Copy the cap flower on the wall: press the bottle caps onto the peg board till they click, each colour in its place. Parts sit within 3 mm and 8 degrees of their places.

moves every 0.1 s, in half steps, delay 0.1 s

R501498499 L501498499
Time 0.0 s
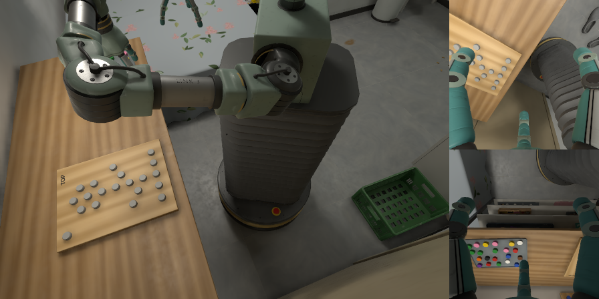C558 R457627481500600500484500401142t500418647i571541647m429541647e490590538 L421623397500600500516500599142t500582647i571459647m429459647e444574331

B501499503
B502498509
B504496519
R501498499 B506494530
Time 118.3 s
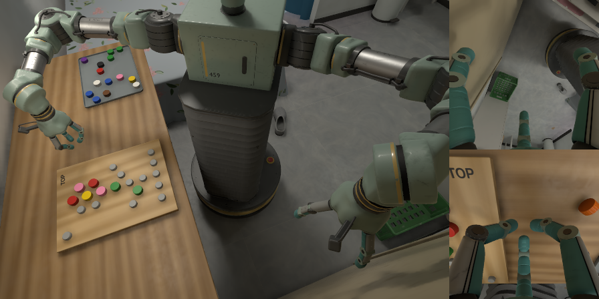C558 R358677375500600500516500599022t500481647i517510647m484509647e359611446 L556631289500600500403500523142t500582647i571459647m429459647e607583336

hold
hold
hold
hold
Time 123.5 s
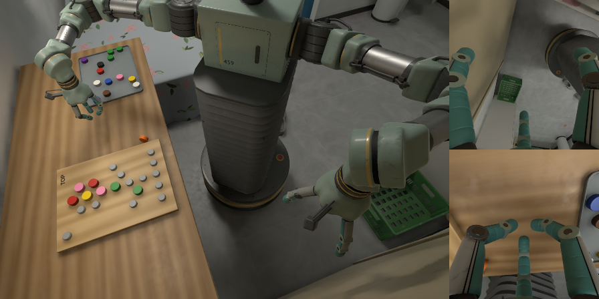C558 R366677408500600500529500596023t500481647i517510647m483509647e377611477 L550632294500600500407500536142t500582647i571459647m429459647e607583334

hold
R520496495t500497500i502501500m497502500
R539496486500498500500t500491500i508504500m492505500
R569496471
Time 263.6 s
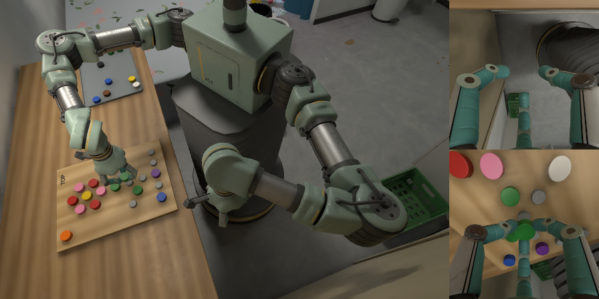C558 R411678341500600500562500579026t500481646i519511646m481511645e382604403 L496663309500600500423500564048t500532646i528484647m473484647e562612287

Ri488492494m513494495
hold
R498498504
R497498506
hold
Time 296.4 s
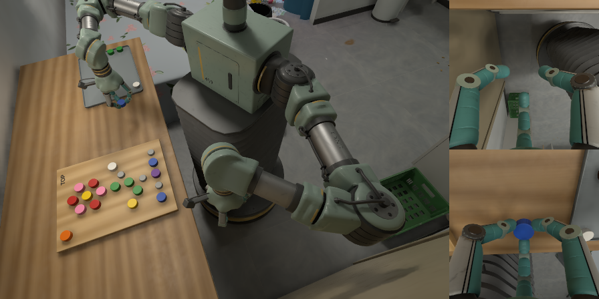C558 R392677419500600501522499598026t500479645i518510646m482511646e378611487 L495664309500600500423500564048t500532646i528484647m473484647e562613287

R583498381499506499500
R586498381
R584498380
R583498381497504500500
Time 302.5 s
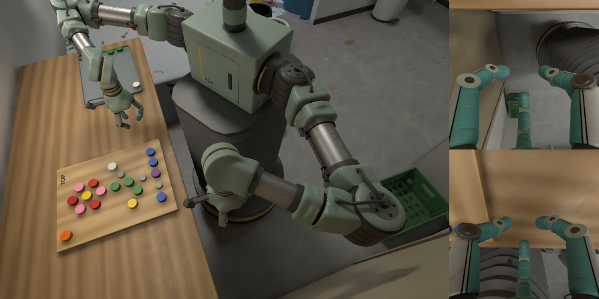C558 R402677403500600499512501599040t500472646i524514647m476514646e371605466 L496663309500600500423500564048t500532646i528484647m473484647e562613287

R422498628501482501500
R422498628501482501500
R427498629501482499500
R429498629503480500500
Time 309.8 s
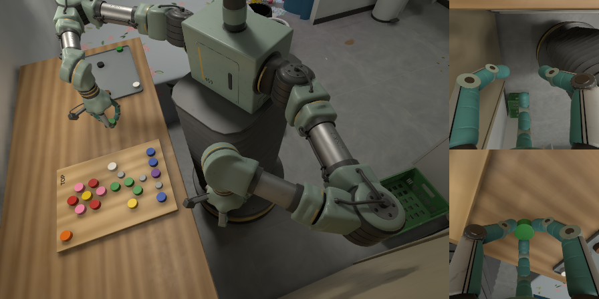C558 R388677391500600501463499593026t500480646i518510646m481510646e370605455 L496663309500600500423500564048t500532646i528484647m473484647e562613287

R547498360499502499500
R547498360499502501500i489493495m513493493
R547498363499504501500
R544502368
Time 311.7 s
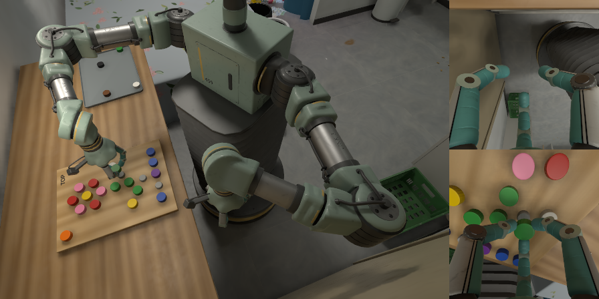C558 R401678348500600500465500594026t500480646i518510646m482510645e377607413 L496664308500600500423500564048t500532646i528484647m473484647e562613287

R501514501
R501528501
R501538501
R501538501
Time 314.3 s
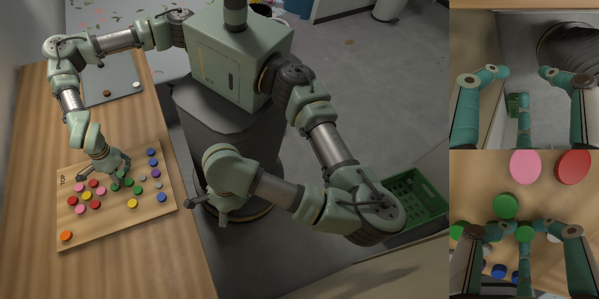C558 R402689348500600500465500594027t500480644i519511644m480512644e376614411 L496664308500600500423500564048t500532646i528484647m473484647e562613287

R500492506t500499500i500500501m501500500
R500476506t500498500i501501501m499501500
R498458510500502500500
R491440531500508500500
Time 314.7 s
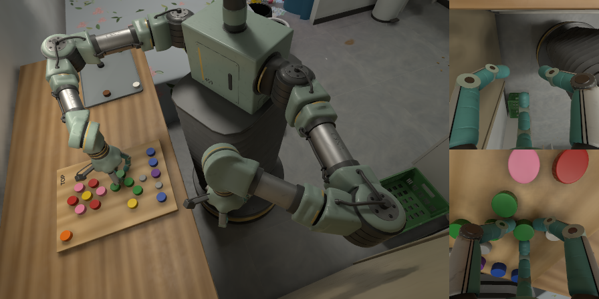C558 R401687348500600500466500594031t500477644i520512645m480512644e376612412 L496664308500600500423500564048t500532646i528484647m473484647e562613287

R481434556500518500500i501501500
R469444587500530500500t500498501i503501500m498501501
R464462608500540500500t500496502i503502501m497501502e471476607
R464480622500546500500t500496502i503502501
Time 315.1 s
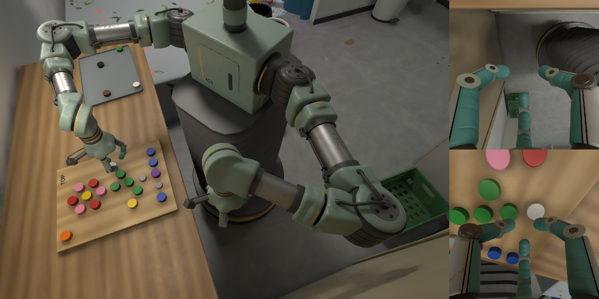C558 R398678360500600500479500598034t500475645i522513645m478513645e373606424 L496663308500600500423500564048t500532646i528484647m473484647e562613287

R465490626500548500500t500497501i502501501m498501501
R470496629500548500500t500498501
R473498629500548500500i501500500m499501500
R477498631500548500500
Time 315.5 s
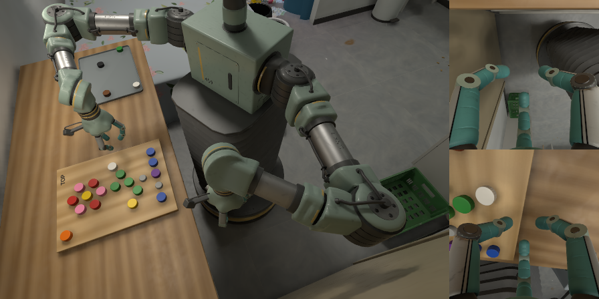C558 R392677380500600500506500600039t500472647i524514646m476514646e369607446 L496663309500600500423500564048t500532646i528484647m473484647e562613287

R480498631500550500500
R483498631501550499500
R486498631501550499500
R490498630501548499500
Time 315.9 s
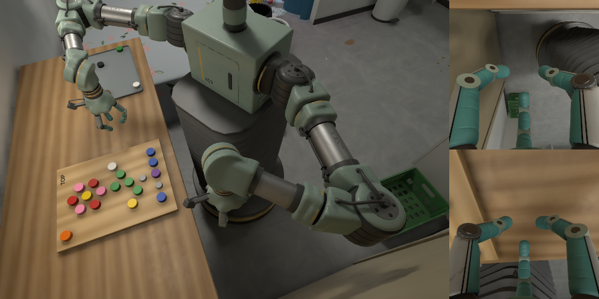C558 R389677399500600500530500595040t500472647i524514646m476514646e371609464 L496663309500600500423500564048t500532646i528484647m473484647e562613287

R494498631501548501500
R499498630501548501500
R503498632501548501500
R506498632500548500500
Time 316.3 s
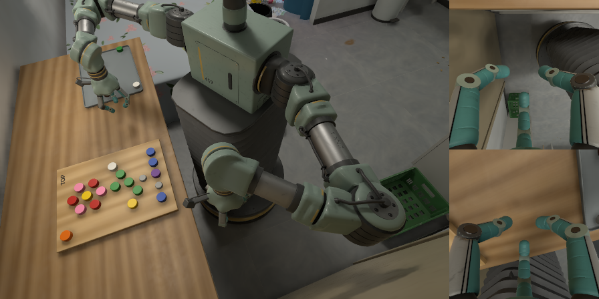C558 R388677423500600500558500581040t500472647i524514646m476514646e381615493 L496663309500600500423500564048t500532646i528484647m473484647e562613287

R509498632500548500500
R511498632501550499500
R514498629503550500500e608550610
R517502626503550500500
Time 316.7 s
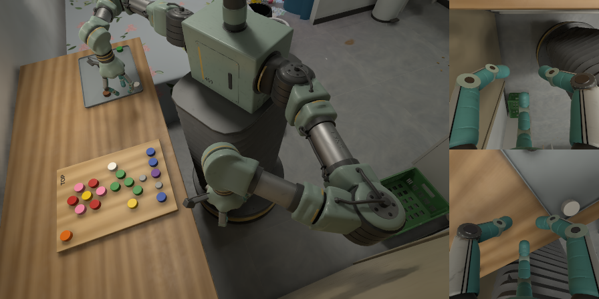C558 R389677445500600500578500562040t500472647i524514646m476514646e397623514 L496663309500600500423500564048t500532646i528484647m473484647e562613287

R519508617500548500500
R517516594500540500500
R513522567500532500500
R509516536
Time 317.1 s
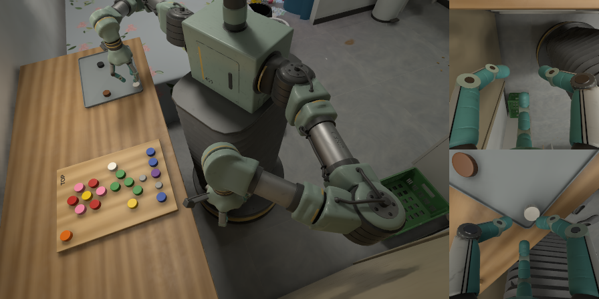C558 R392679460500600499590500543040t500472647i524514646m476514646e412628525 L496663309500600500423500564048t500532646i528484647m473484647e562613287

R504510516503510500500
hold
hold
hold
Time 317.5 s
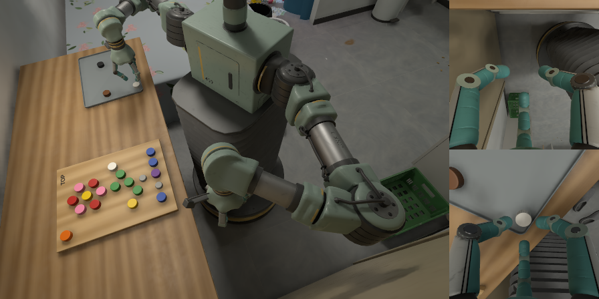C558 R392681463500600500593500537040t500472647i524514646m476514646e417629528 L495663309500600500423500564048t500532646i528484647m473484647e562613287

hold
hold
R503496500
R504496499
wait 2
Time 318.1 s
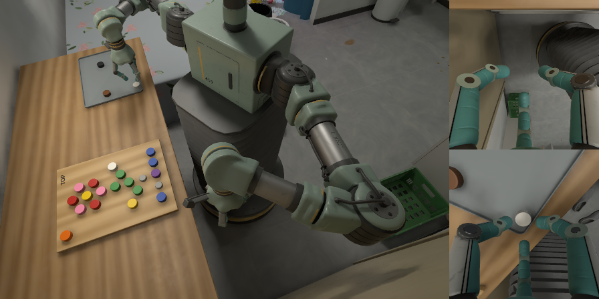C558 R392681463500600501593500537040t500472647i524514646m476514646e417629528 L495663309500600500423500564048t500532646i528484647m473484647e562613287

hold
R503516497
R503534497e499518496
R503550497e500518497
R501550499t500505500i497498501m503498501
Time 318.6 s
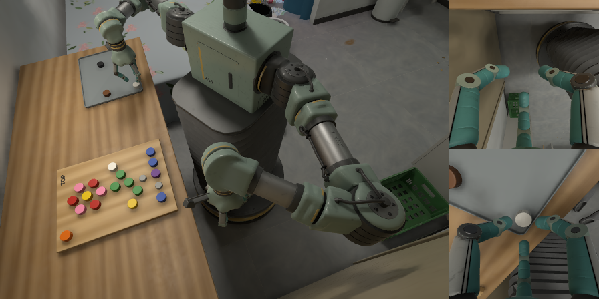C558 R393684462500600501593500537040t500472647i524514646m476514646e417631528 L496663309500600500423500564048t500532646i528484647m473484647e562613287

R503540500
R503528500t500505500i496498500m504498500
R503516500t500505500i495497500m505497500
R501508501t500501499i498499499m502498499
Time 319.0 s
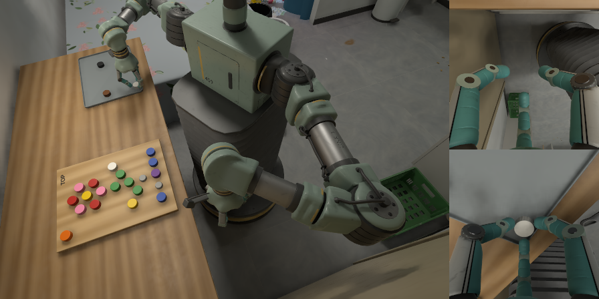C558 R393691462500600501593500537032t500477647i521512647m479513647e417632528 L496663309500600500423500564048t500532646i528484647m473484647e562613287

Rt500505498i494496497m506496497
R501498501t500508497i489494495m511494495
R501496501t500511496i486492494m514492494
R501490501m513493494
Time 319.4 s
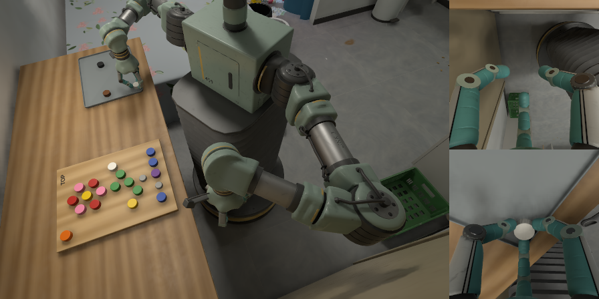C558 R393692462500600500593500537026t500480646i519510646m481511646e418632528 L496663309500600500423500564048t500532646i528484647m473484647e562613287

R503472500
R496452496
R474432481
R448422459e429476462
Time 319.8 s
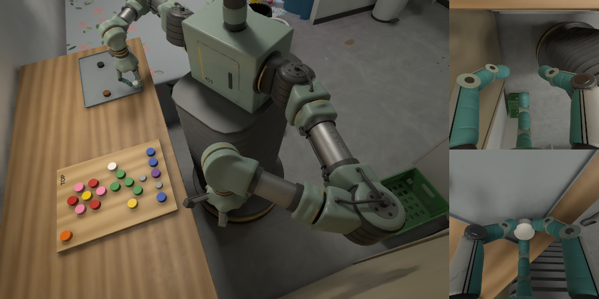C558 R392687462500600500593500537026t500480646i518510646m481511646e416630527 L496663309500600500423500564048t500532646i528484647m473484647e562613287

R421434434e400472437
R408454411
R407476395500502500500
R415488383
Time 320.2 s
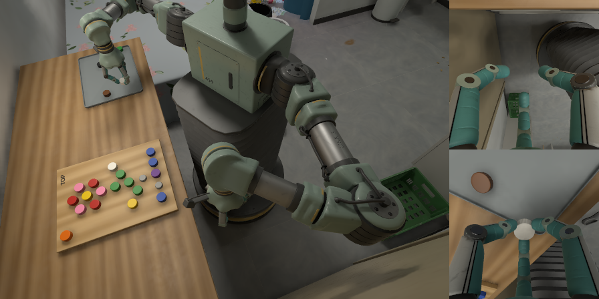C558 R380677451500600500593500537026t500480646i518510646m481511646e399624515 L495663309500600500423500564048t500532646i528484647m473484647e562612287

R428494373
R441496367
R456496360
R471498358
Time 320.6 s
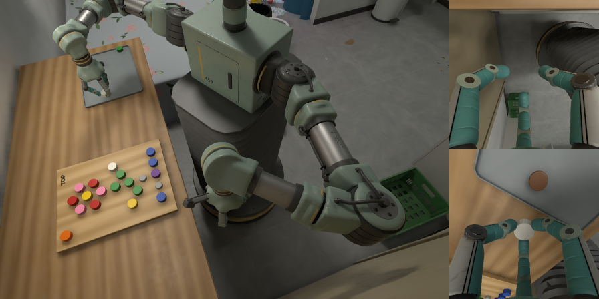C558 R367677431500600501593499536026t500480646i518510646m481511646e382615496 L495663309500600500423500564048t500532646i528484647m473484647e562613287

R486498354e436462362
R502498353e446470358
R517496355499502501500e456476354
R531496355e466482353
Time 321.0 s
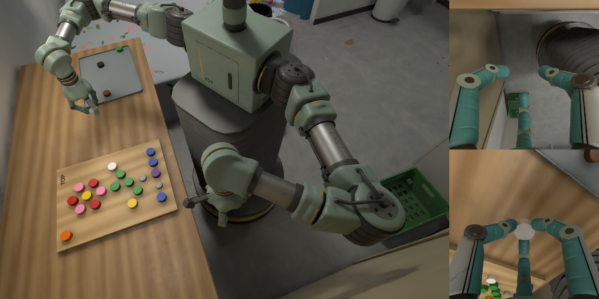C558 R364677407500600501593500536026t500480646i518510646m481511646e373610473 L495663309500600500423500564048t500532646i528484647m473484647e562612287

R547496360e476488358
R559498365e485494361
R571498371e494494363
R582498377
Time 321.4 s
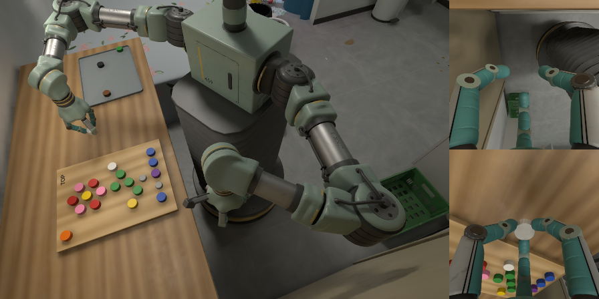C558 R372677383500600501593500536026t500480646i518510646m481511646e369608450 L496663309500600500423500564048t500532646i528484647m473484647e562612287

R591498384
R600496390
R608496399
R615498406500502500500
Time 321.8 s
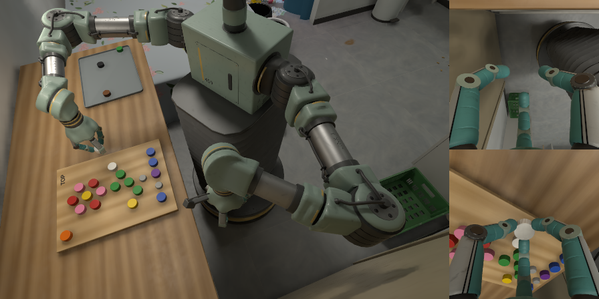C558 R386677364500600501593500536026t500480646i518510646m481511646e371608429 L496663308500600500423500564048t500532646i528484647m473484647e562613287

R623498415
R627498422
R631498429
R634498438
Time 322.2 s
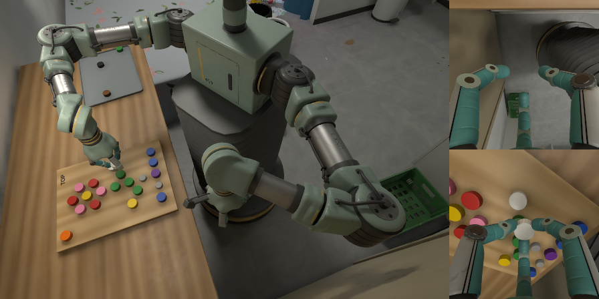C558 R403677351500600501594500535026t500480646i518510646m481511646e376608415 L496663308500600500423500564048t500532646i528484647m473484647e562613287

R636500446
R633504455499502499500
R613506465
R588506477
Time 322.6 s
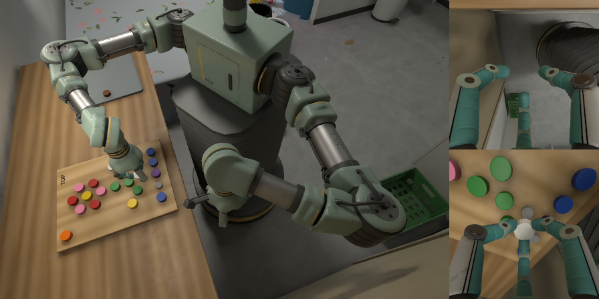C558 R428677340500600501594500535026t500480646i518510646m481511646e387610394 L496664308500600500423500564048t500532646i528484647m473484647e562613287

R553504489
hold
hold
R500498503
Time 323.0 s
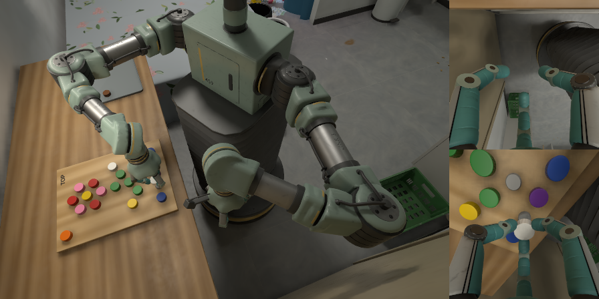C558 R437678337500600501594500534026t500480646i518510646m481511646e390611389 L496664308500600500423500564048t500532646i528484647m473484647e562613287

hold
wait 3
R497498506
hold
hold
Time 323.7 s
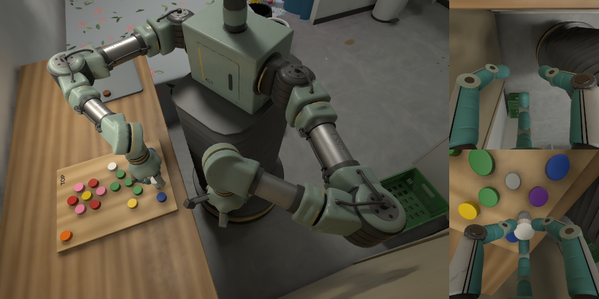C558 R437679338500600500594500534026t500480646i518510646m481511646e390612390 L496664308500600500423500564048t500532646i528484647m473484647e562613287

hold
hold
R501512501
R503526500
R503536500
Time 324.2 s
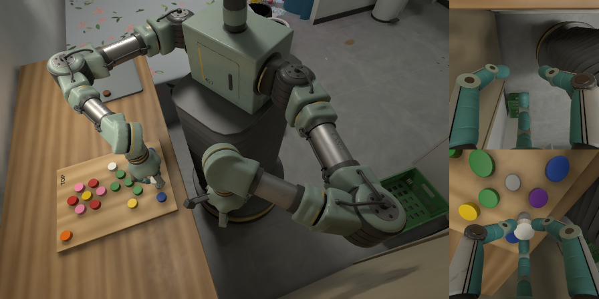C558 R436679338500600500594500534026t500480646i518510646m481511646e390613390 L496664308500600500423500564048t500532646i528484647m473484647e562613287

R501536501
R500532503
R500526503
R500520503i487493494m513494495
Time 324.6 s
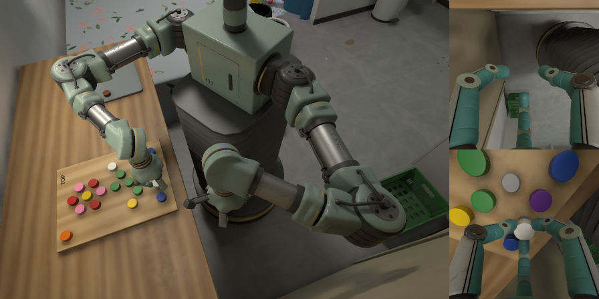C558 R437686337500600501594500534026t500480646i518510646m481511646e390617389 L496664308500600500423500564048t500532646i528484647m473484647e562613287

R500512503
hold
hold
hold
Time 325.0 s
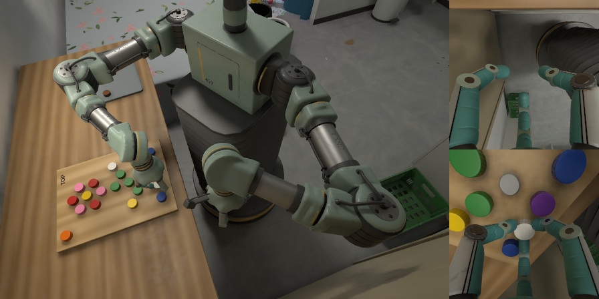C558 R437688337500600500594500534026t500480646i518510646m482511646e390618389 L496664308500600500423500564048t500532646i528484647m473484647e562613287

R500504503t500519490i476486485m525487485
R500508503t500531480i463479469m538479469
R500514503t500536474i457476459m543476459
R500516503i457476459
R500522503
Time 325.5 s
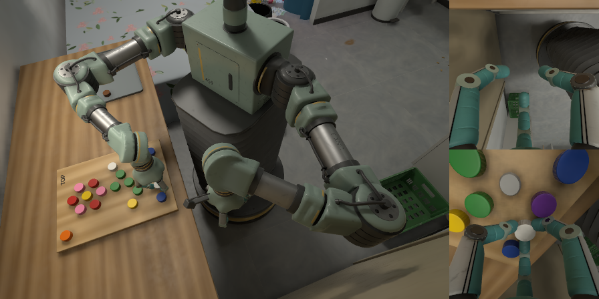C558 R436689337500600500594500534023t500482644i518510645m483511645e390618389 L496663309500600500423500564048t500532646i528484647m473484647e562613287

R501526504i457476459
R501526504m541474460
hold
hold
